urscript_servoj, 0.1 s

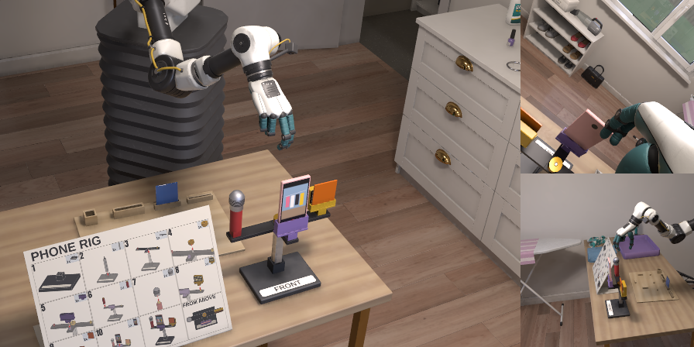R joints 41 45 86 20 -95 28, 514 -573 399, 2 -2 -100, 76 -64 3, 51, tips 15 14 125, 24 80 126, 6 80 125, -10 40 66, -21 39 60. Torso joints 454. Base. Camera 919 -2036 1373, -23 78 -58, 95 32 5
servoj([0.7121, 0.7807, 1.4957, 0.3498, -1.6501, 0.4831])
rq_move(120)
set_thumb([0.015, 0.014, 0.125])
set_index([0.024, 0.080, 0.126])
set_middle([0.006, 0.080, 0.125])
set_ring([-0.010, 0.040, 0.066])
set_little([-0.021, 0.039, 0.060])
set_torso([0.454])
set_base([0.000, 0.000, 0.0000])

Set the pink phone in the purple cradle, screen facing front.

halt
